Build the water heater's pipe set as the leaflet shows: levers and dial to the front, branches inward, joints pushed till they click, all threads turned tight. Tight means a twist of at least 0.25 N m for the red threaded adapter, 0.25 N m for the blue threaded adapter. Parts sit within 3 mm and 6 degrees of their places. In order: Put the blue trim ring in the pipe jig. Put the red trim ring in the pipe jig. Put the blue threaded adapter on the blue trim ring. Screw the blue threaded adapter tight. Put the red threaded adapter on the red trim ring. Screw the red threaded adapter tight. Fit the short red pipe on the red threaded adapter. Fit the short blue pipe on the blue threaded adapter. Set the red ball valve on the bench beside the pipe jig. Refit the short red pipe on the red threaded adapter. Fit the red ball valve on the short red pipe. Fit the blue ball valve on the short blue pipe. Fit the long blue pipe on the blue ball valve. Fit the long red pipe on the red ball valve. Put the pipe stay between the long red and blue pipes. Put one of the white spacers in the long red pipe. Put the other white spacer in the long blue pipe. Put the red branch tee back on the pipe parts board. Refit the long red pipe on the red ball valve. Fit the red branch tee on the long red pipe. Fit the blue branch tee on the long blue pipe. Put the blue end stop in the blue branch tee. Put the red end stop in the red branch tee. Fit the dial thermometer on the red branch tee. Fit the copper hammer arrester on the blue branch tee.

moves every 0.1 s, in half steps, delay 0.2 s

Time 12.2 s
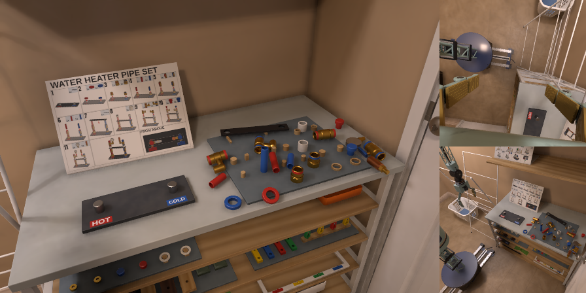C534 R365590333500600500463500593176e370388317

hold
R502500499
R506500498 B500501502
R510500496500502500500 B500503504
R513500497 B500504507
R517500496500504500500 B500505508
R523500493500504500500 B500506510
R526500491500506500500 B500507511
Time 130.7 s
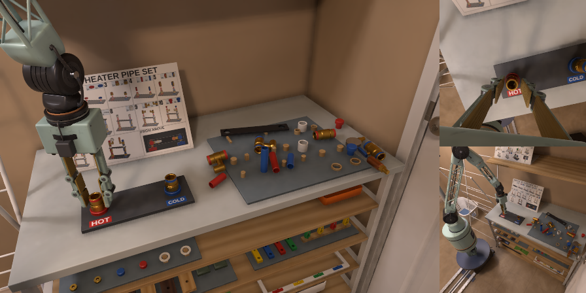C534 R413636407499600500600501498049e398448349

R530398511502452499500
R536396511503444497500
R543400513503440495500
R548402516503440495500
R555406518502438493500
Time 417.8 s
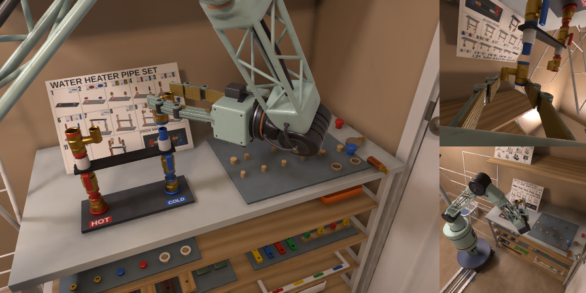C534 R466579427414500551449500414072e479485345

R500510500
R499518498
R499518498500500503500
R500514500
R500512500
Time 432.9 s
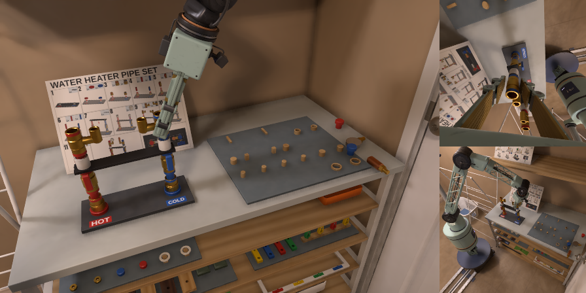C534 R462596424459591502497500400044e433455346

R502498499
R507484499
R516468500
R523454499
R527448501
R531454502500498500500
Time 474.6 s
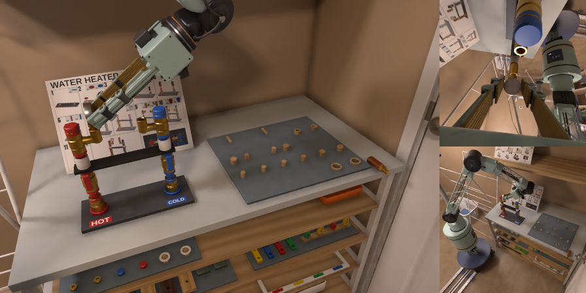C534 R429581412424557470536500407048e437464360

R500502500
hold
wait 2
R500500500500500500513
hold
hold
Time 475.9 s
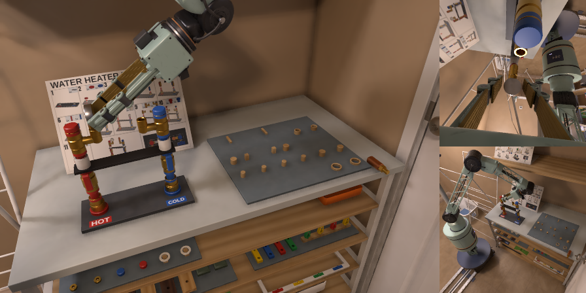C534 R429581413424557470536500407062e437465360

R528478511496512493500
R522478507494522484500
R518478503491530474500
R513476500488538468500
R508472493488544465500
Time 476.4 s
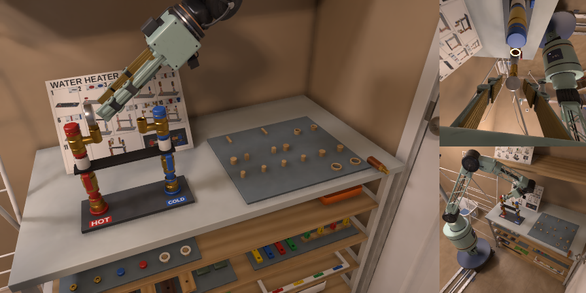C534 R436576415426564478522492403062e436460354

R504470489490550464500
R498472486491552465500
R491476484494552468500
R488478484495554470500
R486478481495556473469
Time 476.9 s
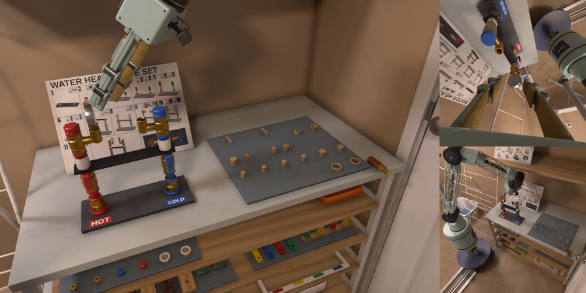C534 R435569411444583502470482407062e419444332

R485480479498556476500
R483484480502558477500
R480486480504558480500
R479488481505556485500
R480492483507552486500
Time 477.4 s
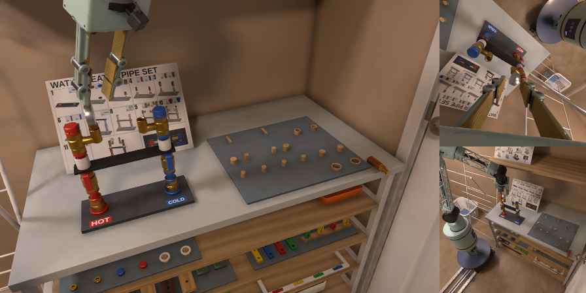C534 R431565406468591525424490436031e397432306

R481496487506546489500
R482502489506536492500
R486510496506524495500
R490516501505512496500
R495516504
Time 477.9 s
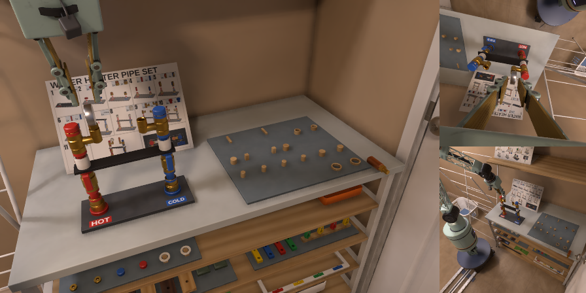C534 R426565404484591538407499463031e383429288

hold
R500500500500500500500
hold
hold
R500512506497498500500
R496524511
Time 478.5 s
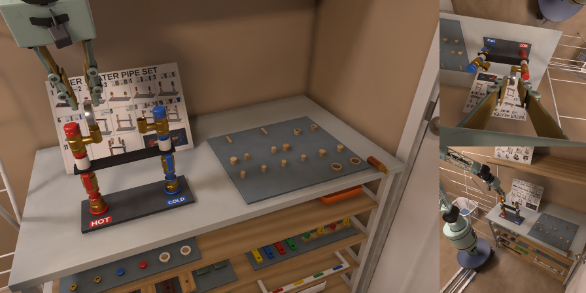C534 R426567404486591539406500465031e382429288

R496534517497498503500
R495532512498498501500
R496528511
R494522508
R498516507500500500500
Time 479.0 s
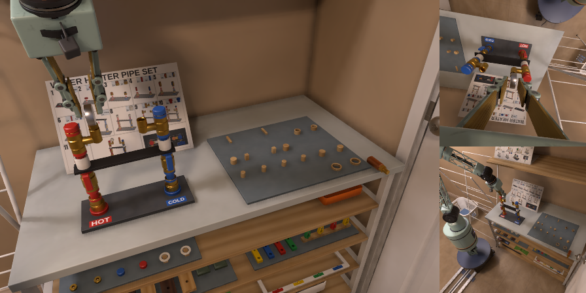C534 R425575408485592536407499464031e386429295

R498512507
R500506503
hold
hold
R500500500
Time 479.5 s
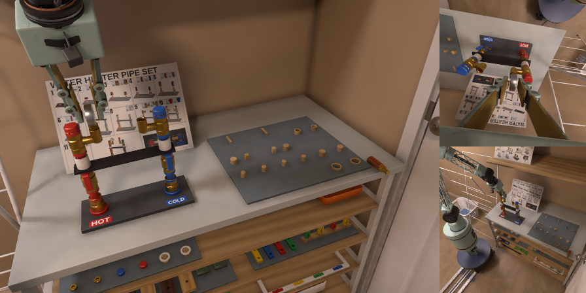C534 R424577409484592536407498464031e388430297

R500500500500500500469
hold
hold
hold
hold
hold
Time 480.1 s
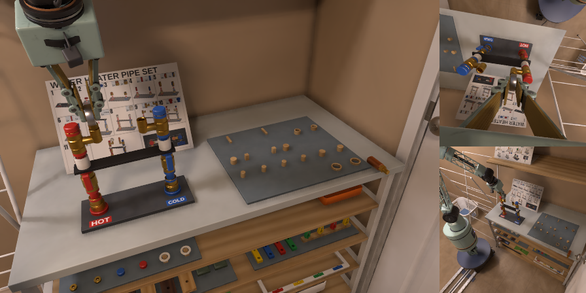C534 R424577409484592536407498464015e388430297

hold
hold
R500500500500490500500
R501500502500480500500
R501498502500466500500
R501498502501454502500
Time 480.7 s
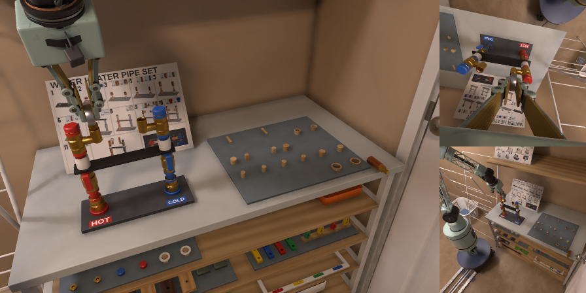C534 R425577409482592535410499457015e389430298

R503498500501446502500
R504500502501442502500
R503500503501440502500
R501502504500440503500
R501502504498440501500
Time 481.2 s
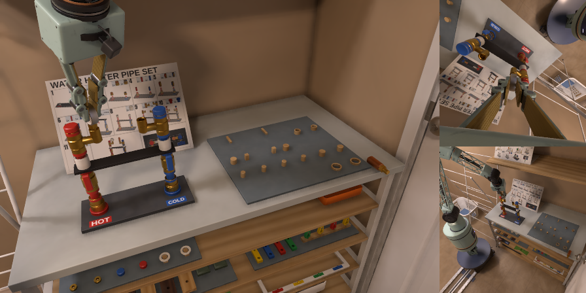C534 R425577409468592524440500420015e397433309

R501502504498440501500
R501500504500440500500
R501500504501440502500
R500500503500442503500
R500502503498446501500
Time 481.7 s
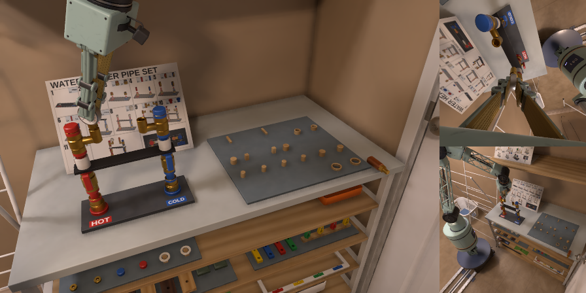C534 R426576410460592503491500400015e405437323

R498502504498452501500
R498500504500462500500
R498500501500472500500
R497500500500482500500
hold
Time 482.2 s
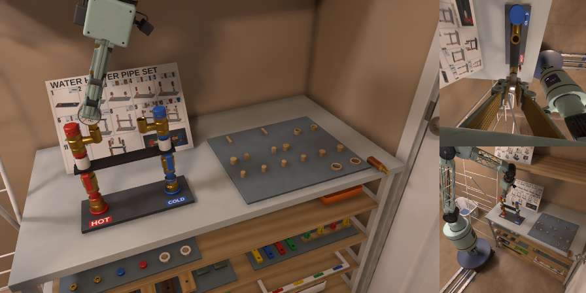C534 R425576411461591487531499405015e407441333

hold
hold
R500500500
R500502500
R500508500
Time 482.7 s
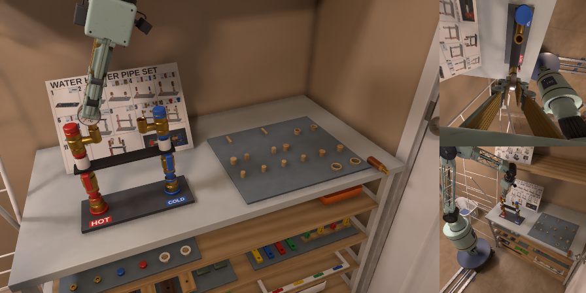C534 R425577411462591486534500406015e407441334

R497516500500498500500
R496520498
R495524497499500498500
R495524497
hold
